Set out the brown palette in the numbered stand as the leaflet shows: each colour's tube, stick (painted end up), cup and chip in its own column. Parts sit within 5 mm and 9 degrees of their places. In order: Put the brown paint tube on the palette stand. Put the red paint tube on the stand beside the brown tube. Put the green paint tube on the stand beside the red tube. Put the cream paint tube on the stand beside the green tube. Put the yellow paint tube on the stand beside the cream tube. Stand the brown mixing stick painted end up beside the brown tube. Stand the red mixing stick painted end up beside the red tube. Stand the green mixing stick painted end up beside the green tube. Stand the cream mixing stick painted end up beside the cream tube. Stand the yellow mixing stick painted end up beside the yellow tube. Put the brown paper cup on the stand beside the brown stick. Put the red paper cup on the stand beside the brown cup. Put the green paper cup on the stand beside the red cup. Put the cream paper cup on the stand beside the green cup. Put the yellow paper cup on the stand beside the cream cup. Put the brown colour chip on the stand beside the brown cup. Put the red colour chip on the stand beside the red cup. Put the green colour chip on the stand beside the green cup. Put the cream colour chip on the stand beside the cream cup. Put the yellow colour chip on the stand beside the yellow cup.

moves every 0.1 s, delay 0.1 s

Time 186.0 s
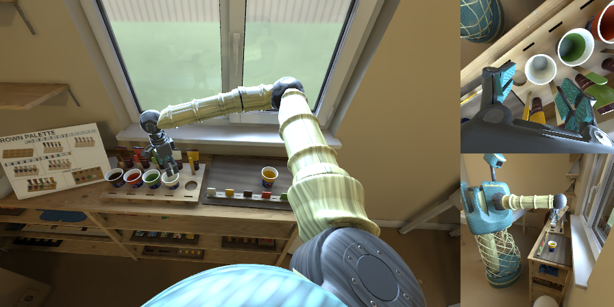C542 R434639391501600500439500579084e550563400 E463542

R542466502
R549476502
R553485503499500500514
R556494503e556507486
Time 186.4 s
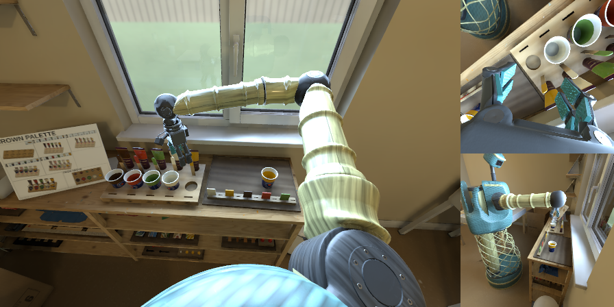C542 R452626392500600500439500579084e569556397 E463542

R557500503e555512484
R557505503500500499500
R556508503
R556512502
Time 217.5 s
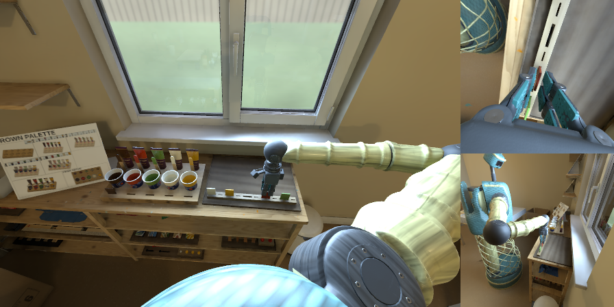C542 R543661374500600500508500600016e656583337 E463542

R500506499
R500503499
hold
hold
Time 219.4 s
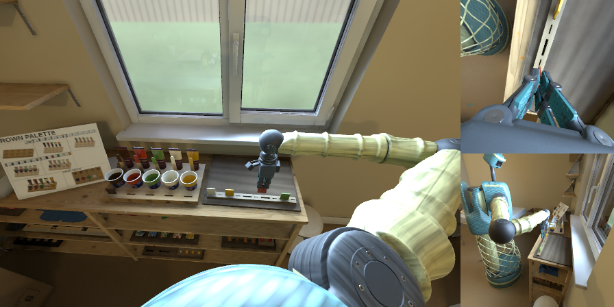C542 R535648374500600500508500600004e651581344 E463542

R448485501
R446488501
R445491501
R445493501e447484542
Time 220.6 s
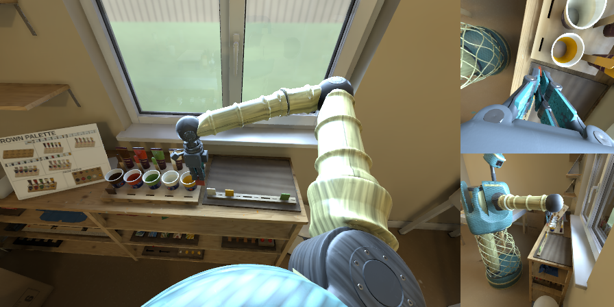C542 R469638375501600499507501600004e583559394 E463542

R445497501e444496510
R445497502e446497508
R446498502
R446499502500499501500
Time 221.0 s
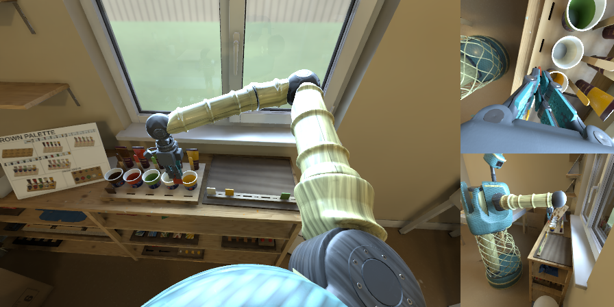C542 R442636375501600500506500600004e558556399 E463542

R446501501
R446502502
R446503502e450505497
R446505502e449508495
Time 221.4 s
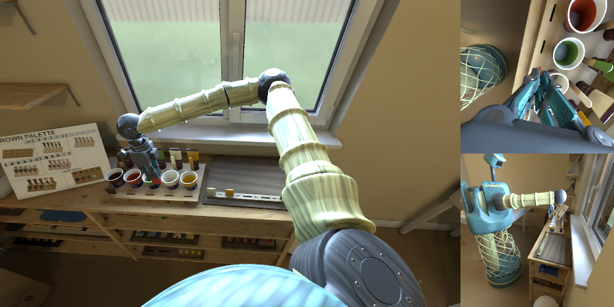C542 R419636375501600499505501600004e534555399 E463542

R447509502501499501500e450510493
R448512502
R452519502
R458525502
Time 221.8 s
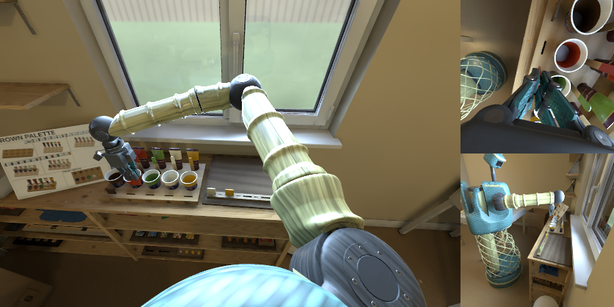C542 R395640376501600499504501600004e512559396 E463542

R472528503
R487527502
R497521502
R501515502
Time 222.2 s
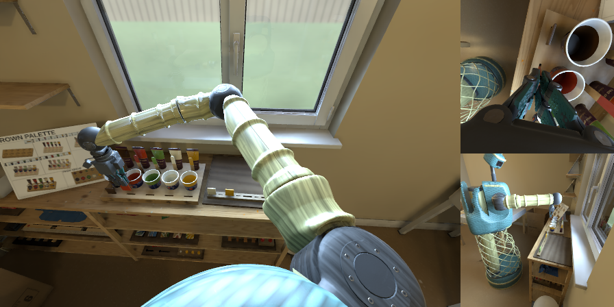C542 R382651376500600499504500600004e499565393 E463542

R501509501500500500500
R501505500
hold
hold
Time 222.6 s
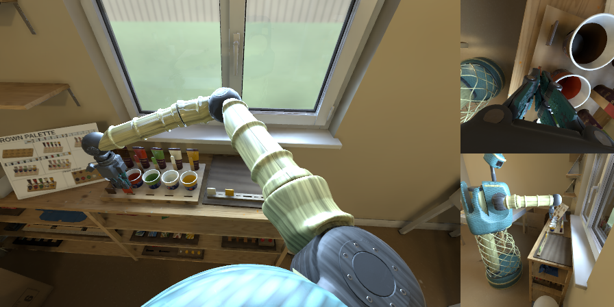C542 R382655376500600500504500600004e498568393 E463542

R500500500
hold
R500500500
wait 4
R500501500
R501503501500500499500
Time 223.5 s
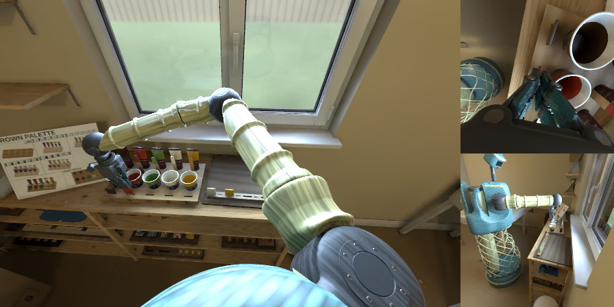C542 R382656376500600500504500600004e498568393 E463542

R501504501
R501504501
R501505501
R500505500
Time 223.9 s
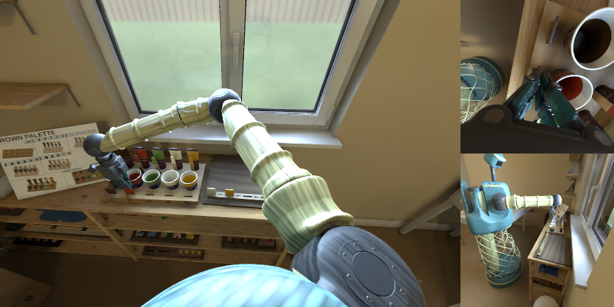C542 R383657377501600500504500600004e498569393 E463542

R500505500
R500505500
R500506500
R500506499
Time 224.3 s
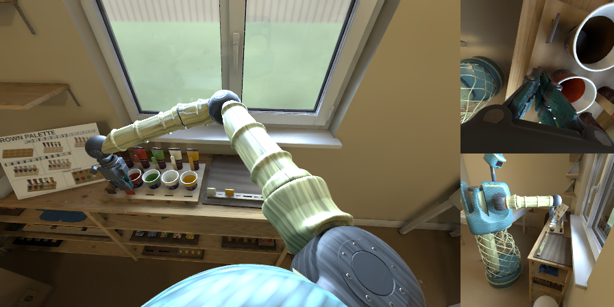C542 R383660377501600500504500600004e498570393 E463542

R499505499
R499505500
R500505500
R500506500
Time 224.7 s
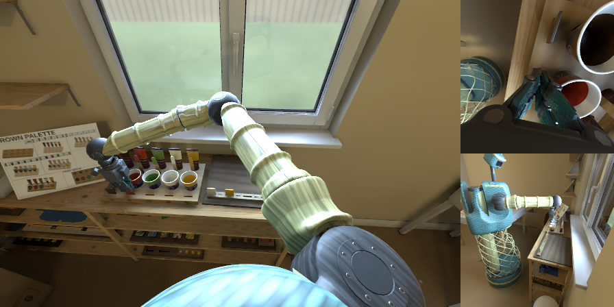C542 R383662377501600500504500600004e497571393 E463542

R500505500
R500505500
hold
hold
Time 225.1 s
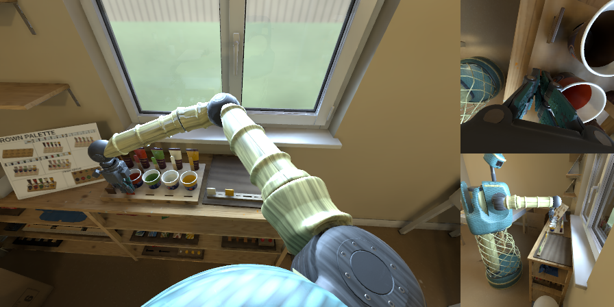C542 R383665377501600500504500600004e497572392 E463542

hold
R500500499500500499510
R500500499500500499507
R500500500500500500500
hold
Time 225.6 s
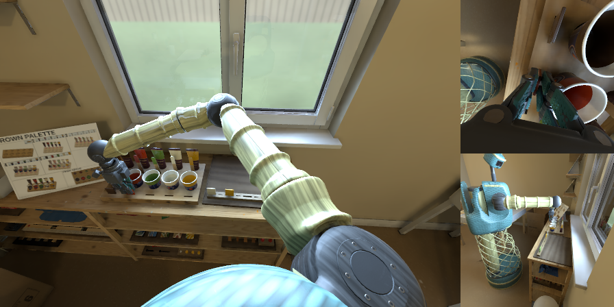C542 R383665377502600500504500600014e497572392 E463542

R500495500
R500486499
R503474499
R510462499e516484505
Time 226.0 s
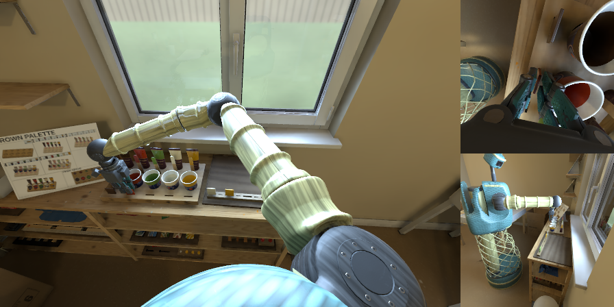C542 R383662377501600500504500600013e497571392 E463542

R523460499e527482508
R537466499e538479510
R547474498
R552481499
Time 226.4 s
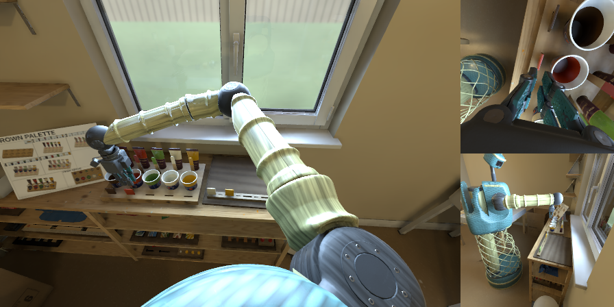C542 R392647377501600500504500600013e508563396 E463542

R555488498499500499509
R556493498
R556496498499501500500
R557498498e557502503
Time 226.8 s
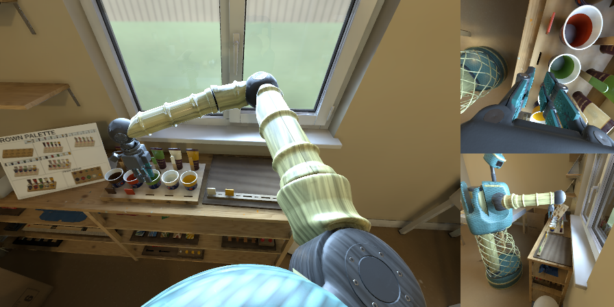C542 R415641376501600500504500600022e531557399 E463542

R557500498
R557502498
R556502497
R556503497500501499500
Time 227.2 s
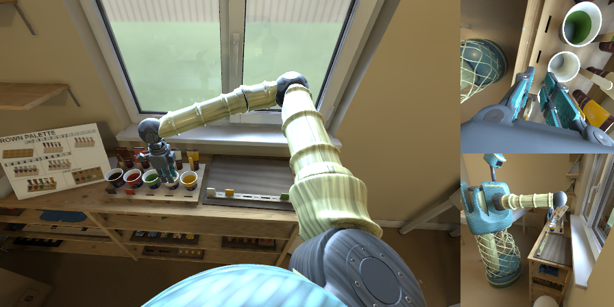C542 R440640375500600500505500600022e555558399 E463542

R557503498e556507489
R557504498e560511487
R557504498
R556504498
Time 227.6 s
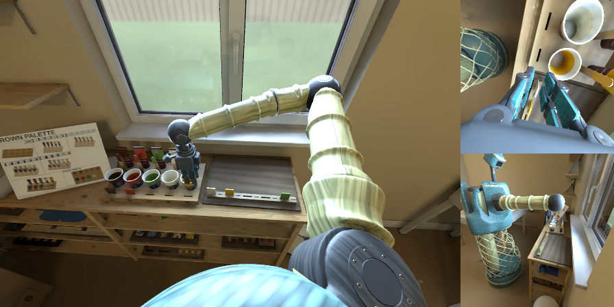C542 R464641375500600500506500600022e581560395 E463542

R556504497
R556503497
R557503497
R557504497499501499500e560519463
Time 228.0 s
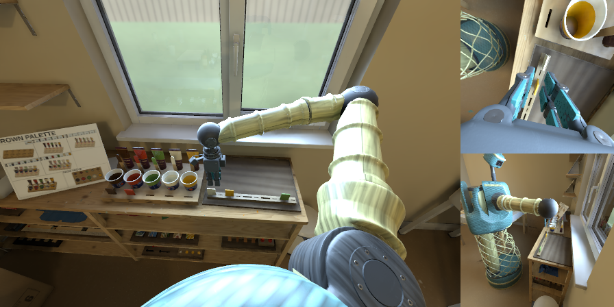C542 R488643374500600500506500600022e607565385 E463542

R556504498
R556504498
R556504498
R557505497500501500500
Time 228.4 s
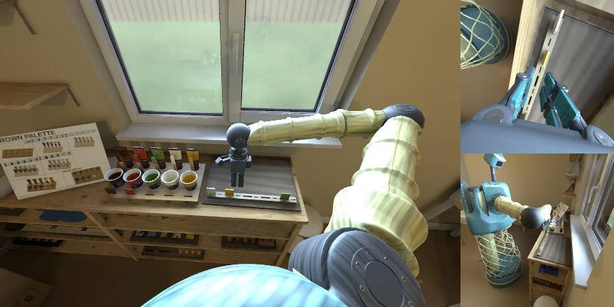C542 R512644374500600500507501600022e632572367 E463542

R557506497
R556507497
R555508498
R555509498e534515437
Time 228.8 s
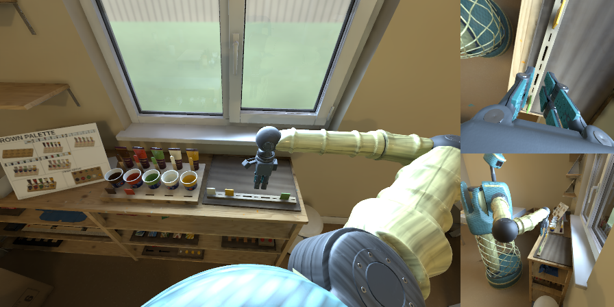C542 R534646373499600500508501600022e653582341 E463542

R553511498e526513441
R547514498e520512448
R535515499e513507462
R521515499
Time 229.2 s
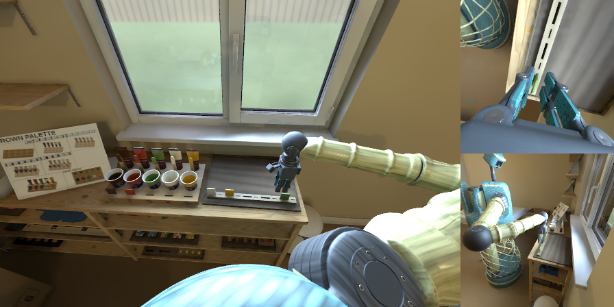C542 R559652372499600500508500600022e665589316 E463542

R509512499
R502508500
R500504500
hold
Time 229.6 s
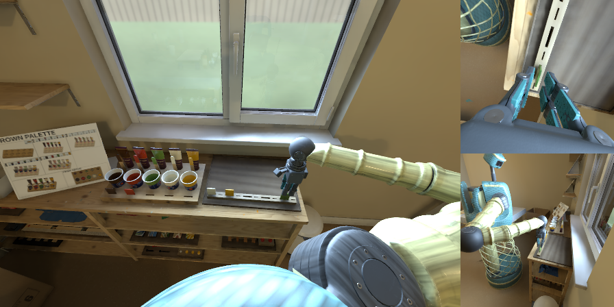C542 R565657372500600500508500600022e668589310 E463542

R500500500
hold
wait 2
R500505500500501500494
R500510501
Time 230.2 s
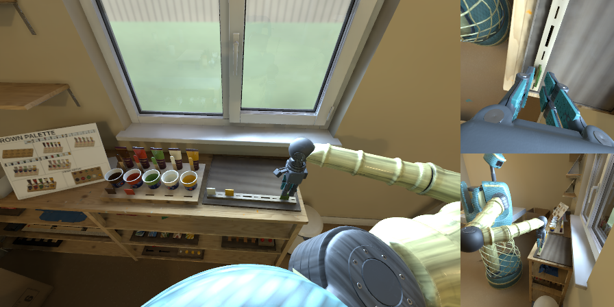C542 R565657372500600500508500600022e667589310 E463542

R500513501
R500514500
R500511500
R500507499
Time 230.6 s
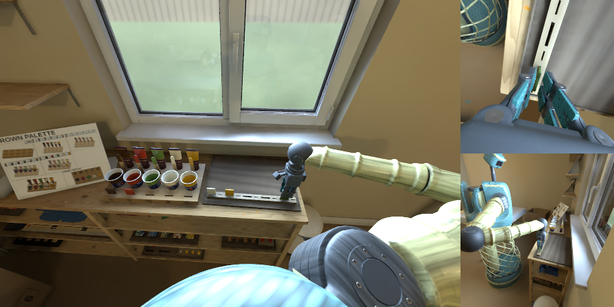C542 R565663373500600500509500600016e667589311 E463542

hold
hold
R499499500501500499484
R499500500
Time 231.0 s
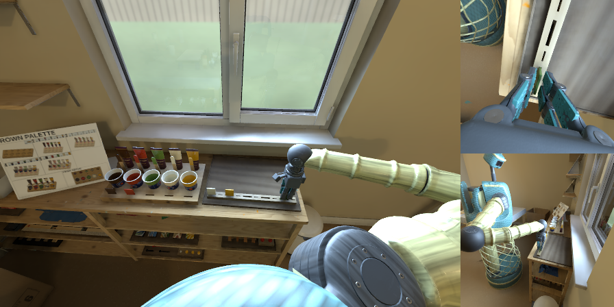C542 R565665372500600500509501600016e667589311 E463542

R499500500500500500500
hold
hold
hold
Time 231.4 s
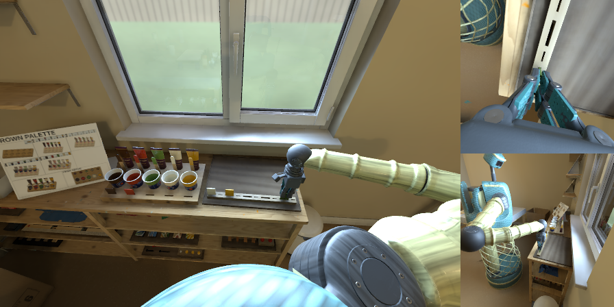C542 R565665373500600500509500600004e667589311 E463542

R500492500
R499483500
R496476499
R490473499
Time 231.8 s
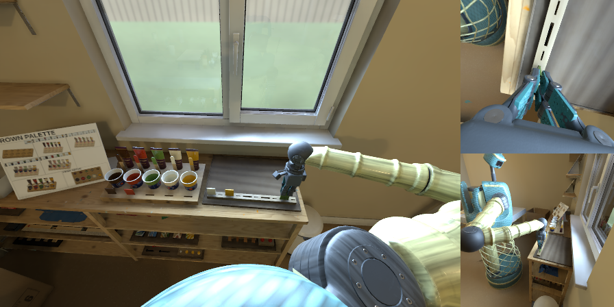C542 R565660373500600500509500600004e667589310 E463542

R475473501
R459476502
R449482502
R445486502
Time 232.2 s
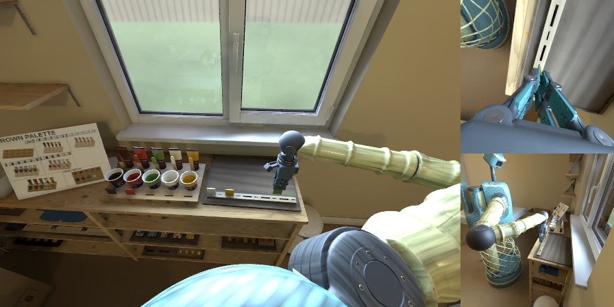C542 R552649373501600500509500600004e663588321 E463542

R444489501
R444491501500499501500
R443493501
R443494501
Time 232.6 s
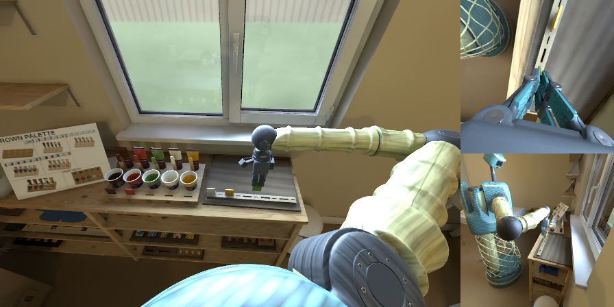C542 R531645373501600500508500600004e648579349 E463542

R444496501
R444496501500499501500
R443497501e444483544
R443497501e444486539
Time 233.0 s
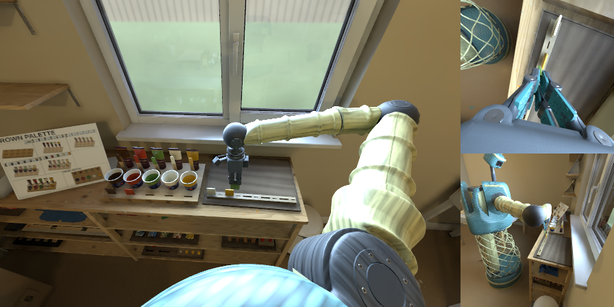C542 R504643374501600500507500600004e626569372 E463542

R443498501e443487535
R443498501e441486531
R443498501e441487527
R443497502e442490523
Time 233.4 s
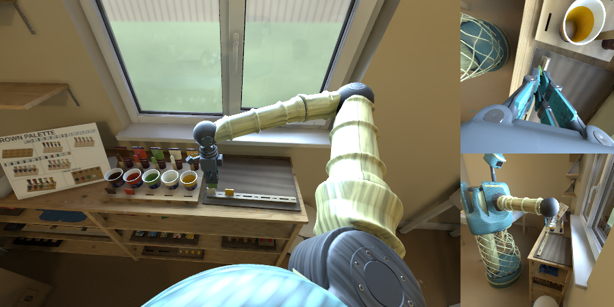C542 R480642374501600500507500600004e600562388 E463542

R444497502500499501500e442492519
R444499502e443495516
R443499502
R443499502
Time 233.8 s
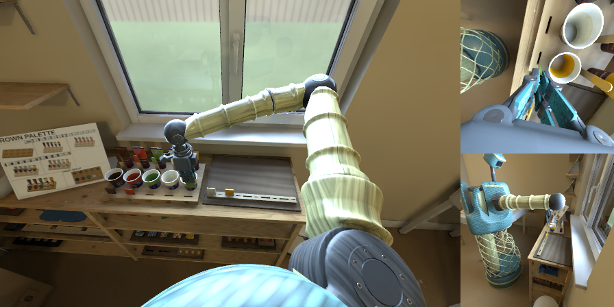C542 R459641374501600499506501600004e574559397 E463542

R443501501
R444502501501499501500e446502505
R444504502
R444507503
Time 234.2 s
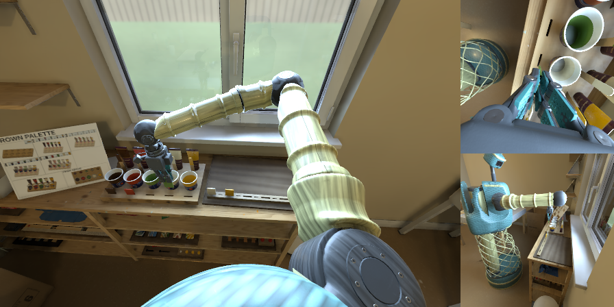C542 R431641375501600500505500600004e549557400 E463542

R446511502
R450515502
R464520502
R479524502
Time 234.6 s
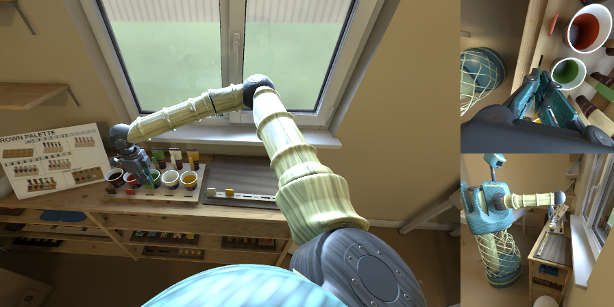C542 R411646375501600500505500600004e525559399 E463542

R492521502
R499515502
R501510501e501510501
R500506500e502508501
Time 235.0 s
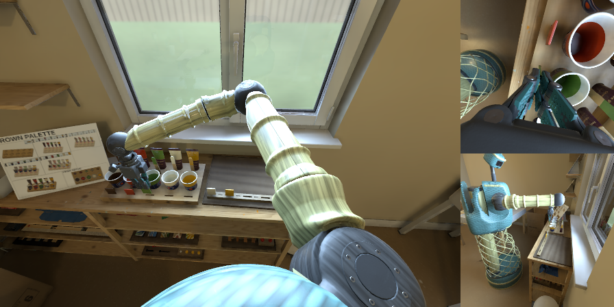C542 R405655375500600500505500600004e519564398 E463542

Re500501500
hold
hold
hold
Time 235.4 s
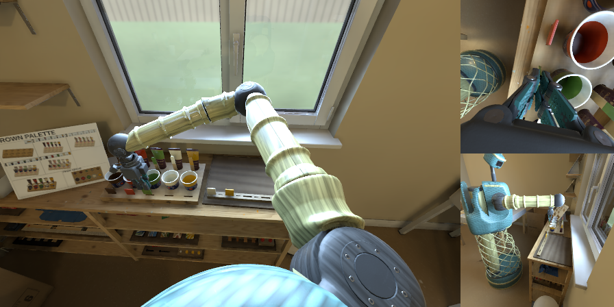C542 R405656375500600500505500600004e519565398 E463542

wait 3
R501501500
R502503501
R502504502
R502504502
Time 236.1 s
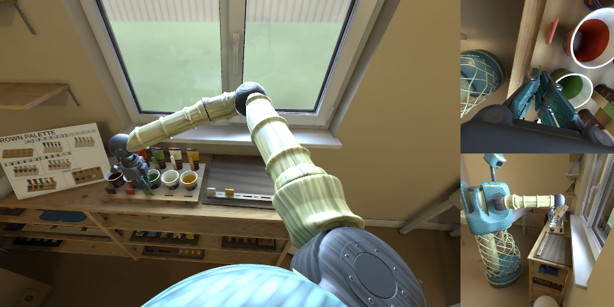C542 R406656376500600500505500600004e519565398 E463542

R502504501
R501505500
R500505499
R500506499
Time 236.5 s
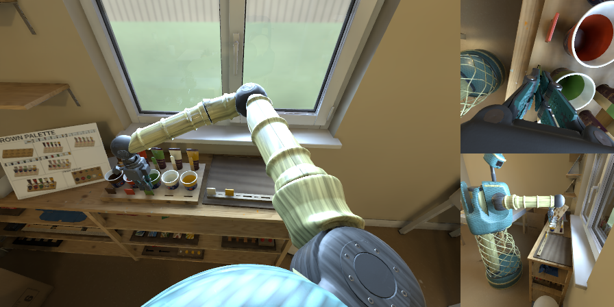C542 R406658376500600500505500600004e520566399 E463542

R500506500
R500505500
R500505500
R500506500
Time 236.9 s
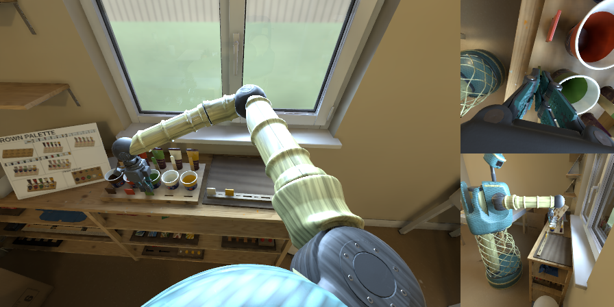C542 R406661376500600500505500600004e520567399 E463542

R500506500
R500505499
R500505499
R500505500
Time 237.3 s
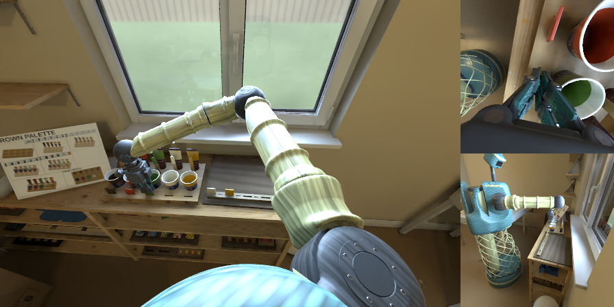C542 R406663376500600500505500600004e519569399 E463542

R500504500
hold
hold
R500501500500500500510
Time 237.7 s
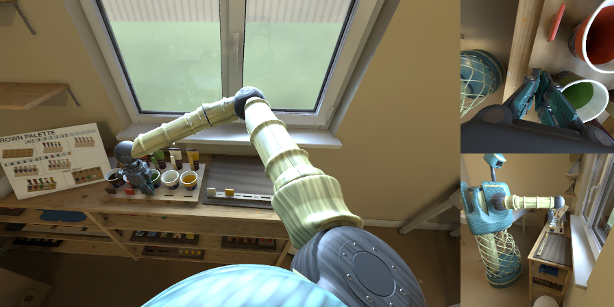C542 R406665376500600500505500600004e519569399 E463542

R500501500500500500507
hold
hold
R500495499
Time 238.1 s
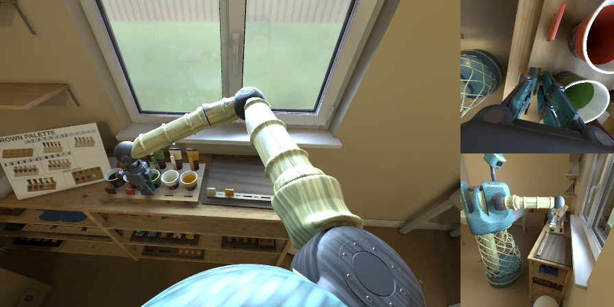C542 R407665376500600500505500600013e519569399 E463542

R500487500
R501476500e507492501
R504465500e511485501
R514461500e517479501
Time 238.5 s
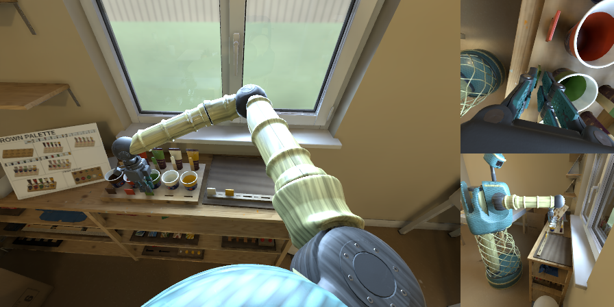C542 R407658376500600500505500600013e520568399 E463542

R527463500e529480502
R539473501499500500509
R547485502499501500500
R551495502
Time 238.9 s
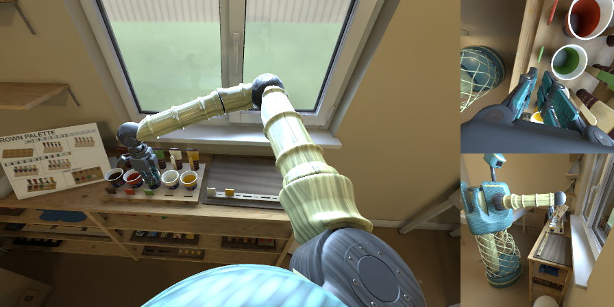C542 R420644377499600500505500600018e533559400 E463542

R552501502
R552504501e552504498
R552504502499501499500e553507496
R553505502
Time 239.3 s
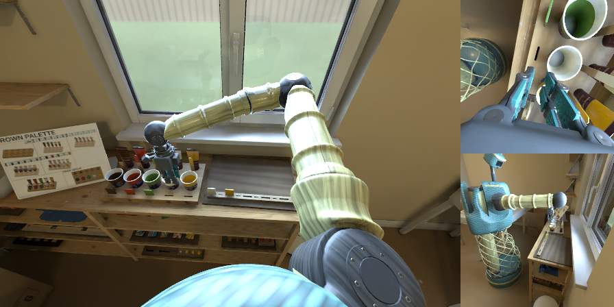C542 R442644378499600500506500600022e555559400 E463542

R552506502500501499500
R551508501500501499500
R551510501
R546514502
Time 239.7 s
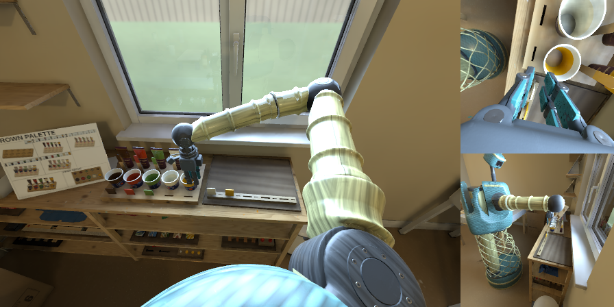C542 R465647379500600500507500600022e578561396 E463542

R538517502e538514487
R525518500
R513515499
R504510500
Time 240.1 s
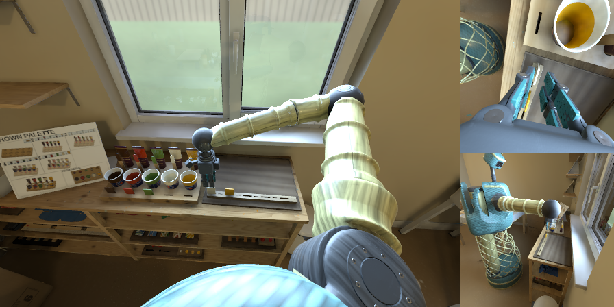C542 R479653379500600500507500600022e595565390 E463542

R501507500
R500504500
R500502500500501500500
hold
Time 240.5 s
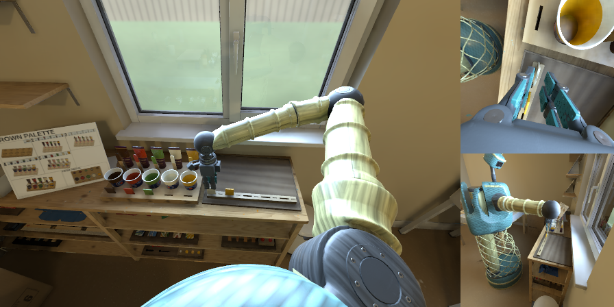C542 R480656379500600500508500600022e595566390 E463542

R499499499
hold
hold
hold
R499505499500499500494
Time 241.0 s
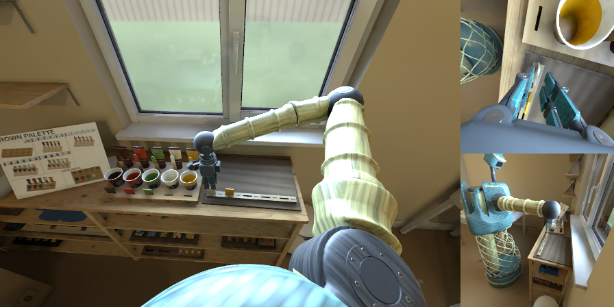C542 R480656379500600500508500600022e595566390 E463542

R499510498
R499514498
R499515498501500500500
R499512499
